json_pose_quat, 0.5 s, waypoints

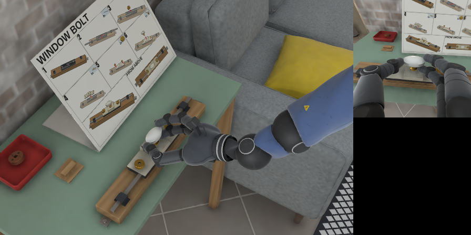R 642 -716 97, 87 -28 -41, -31 -95 -1, 39, tips 0 -31 176, 15 37 178, -15 25 176. Base. Camera 466 -67 992, 12 -62 -77, -98 -19 0
{"arm": {"position": [0.642, -0.716, 0.097], "rotation": [0.081, 0.829, -0.133, 0.537], "gripper": 0.039, "thumb": [0.000, -0.031, 0.176], "index": [0.015, 0.037, 0.178], "middle": [-0.015, 0.025, 0.176]}, "base": [0.000, 0.000, 0.000]}

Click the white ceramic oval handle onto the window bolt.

{"arm": {"position": [0.642, -0.716, 0.091], "rotation": [0.082, 0.829, -0.133, 0.538], "gripper": 0.025, "thumb": [0.000, -0.020, 0.173], "index": [0.015, 0.022, 0.175], "middle": [-0.015, 0.022, 0.176]}}
